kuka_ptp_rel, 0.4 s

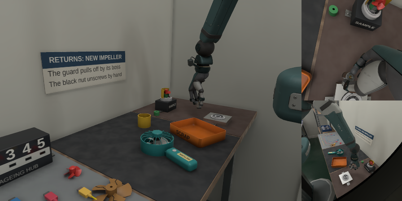R joints 24 42 107 26 1, 477 -169 876, -49 23 -84, 76 -35 -55, 0, tips 17 39 123, 18 63 108, 6 43 74. Torso joints 691. Camera 63 601 1111, 65 -71 -25, -74 -68 1

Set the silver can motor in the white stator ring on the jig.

PTP_REL {A1 2.05, A2 -1.79, A3 4.05, A4 -3.43, A5 -18.73}
